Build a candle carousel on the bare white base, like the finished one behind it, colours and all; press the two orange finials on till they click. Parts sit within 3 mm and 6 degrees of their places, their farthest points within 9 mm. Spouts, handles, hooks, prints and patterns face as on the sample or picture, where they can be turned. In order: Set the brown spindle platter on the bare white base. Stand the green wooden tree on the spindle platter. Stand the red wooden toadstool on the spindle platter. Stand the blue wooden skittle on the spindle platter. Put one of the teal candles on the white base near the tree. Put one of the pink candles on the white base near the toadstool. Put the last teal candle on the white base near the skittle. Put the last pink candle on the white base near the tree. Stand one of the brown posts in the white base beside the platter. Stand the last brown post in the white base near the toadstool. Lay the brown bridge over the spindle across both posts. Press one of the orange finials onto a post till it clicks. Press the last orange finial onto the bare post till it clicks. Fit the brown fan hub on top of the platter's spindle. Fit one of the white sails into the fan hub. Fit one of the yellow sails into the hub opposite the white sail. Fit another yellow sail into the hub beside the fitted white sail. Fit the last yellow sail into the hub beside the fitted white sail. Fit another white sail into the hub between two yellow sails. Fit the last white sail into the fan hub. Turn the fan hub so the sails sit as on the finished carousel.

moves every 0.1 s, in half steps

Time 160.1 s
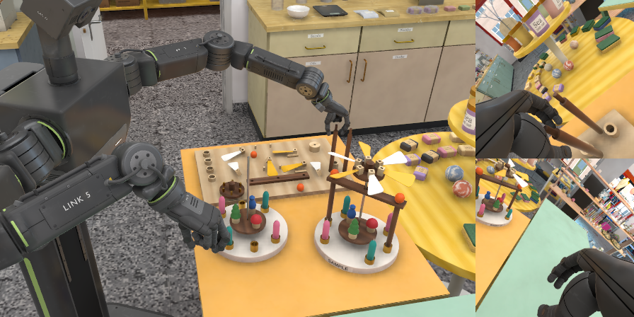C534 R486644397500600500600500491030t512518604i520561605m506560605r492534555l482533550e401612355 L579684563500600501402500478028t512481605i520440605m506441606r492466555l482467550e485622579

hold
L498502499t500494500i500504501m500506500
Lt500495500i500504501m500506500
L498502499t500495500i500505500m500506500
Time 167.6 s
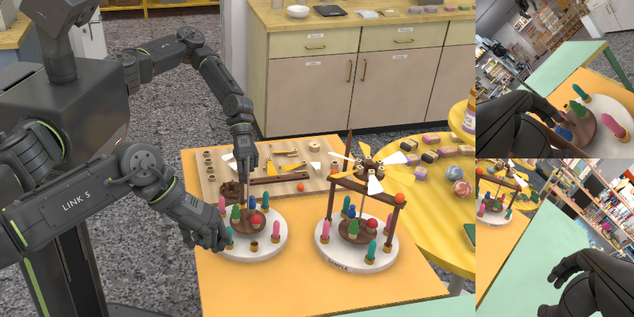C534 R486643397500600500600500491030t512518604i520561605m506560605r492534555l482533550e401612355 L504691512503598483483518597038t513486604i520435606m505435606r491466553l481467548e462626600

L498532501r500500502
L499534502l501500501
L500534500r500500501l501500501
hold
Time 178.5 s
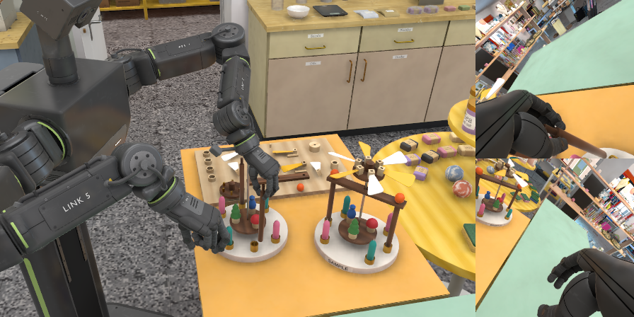C534 R486644396500600500600500491030t512518604i520561605m506560605r492534555l482533550e401612355 L517675472502600498418503557006t512471604i520452605m506453605r491464547l482465542e495611560

hold
hold
hold
L487498503501500498500
L477500500503500497500
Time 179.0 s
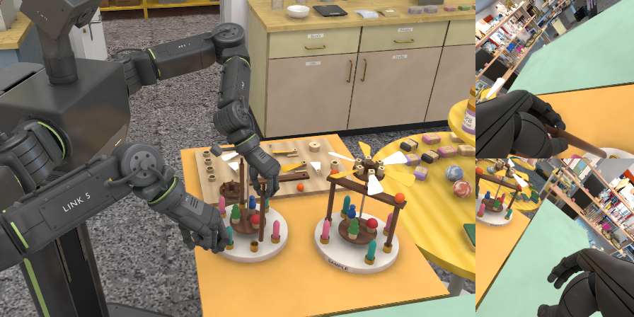C534 R486644396500600500600500491030t512518604i520561605m506560605r492534555l482533550e401612355 L516675472503600499418503557006t512471604i520452605m506453605r491464547l482465542e495611560

L467500499
L466500497503500497500
L471502498
L482504499502500499500
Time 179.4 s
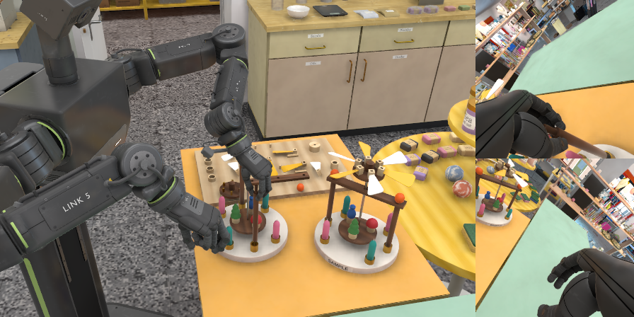C534 R486644396500600500600500491030t512518604i520561605m506560605r492534555l482533550e401612355 L512675472504600500418504557006t512471604i520452605m506453605r491464547l482465542e495611558

L491508502t502490497i498507497
L498510501
L501510502
L504510501
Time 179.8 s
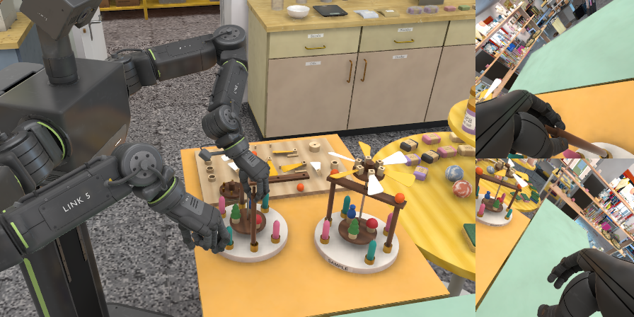C534 R486644396500600500600500491030t512518604i520561605m506560605r492534555l482533550e401612355 L511677471505600501418503557006t513471605i520452605m506453605r491464547l482465542e495612558

L504510501
L502512501
L501512502
L499514502
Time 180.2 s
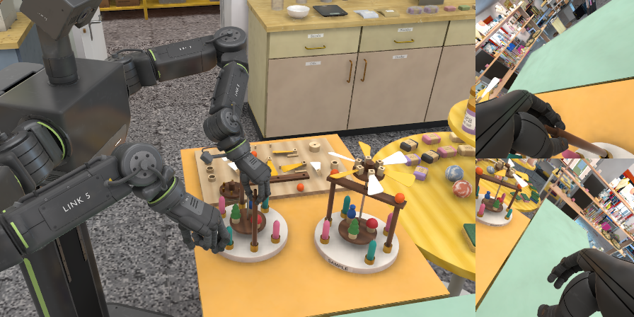C534 R486644396500600500600500491030t512518604i520561605m506560605r492534555l482533550e401612355 L512678471505600501418503557006t513471605i520452605m506453605r491464547l482465542e496613557

L497518503
L497524503t502488496i498508498e503508497
L498522501t503486495i498508497m499504498
L499516502t503485495i498509497
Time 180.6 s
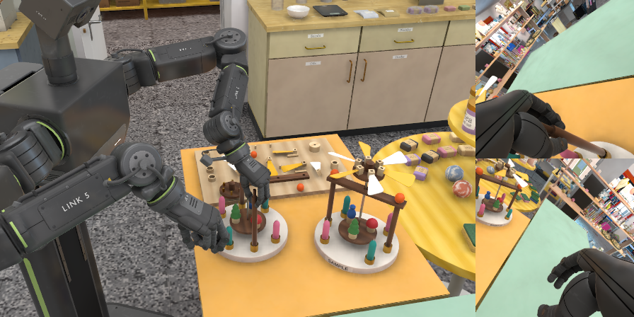C534 R486644397500600500600500491030t512518604i520561605m506560605r492534555l482533550e401612355 L512681471505600501418504557005t512471604i520451605m505454605r491464547l482465542e496614557

Lt504486495
hold
hold
hold
L499496502
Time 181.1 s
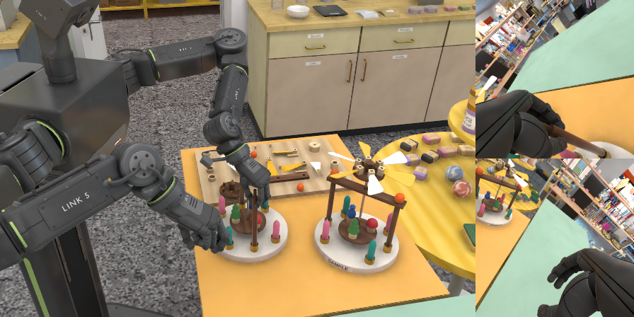C534 R485644397500600500600500491030t512518604i520561605m506560605r492534555l482533550e401612355 L512681471505600501418504557005t512470604i519451605m505455604r491464547l482465542e496614557

L499486502
L507480504i498511496m500502499
L517476505
L525478507
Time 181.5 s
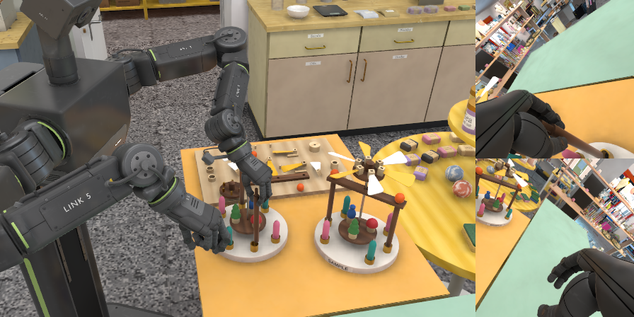C534 R486644396500600500600500491030t512518604i520561605m506560605r492534555l482533550e401612355 L513679472505600501418503557005t513470604i519450606m505454604r491464547l482465542e496612557

L527484507
L521490506
L511494505
hold
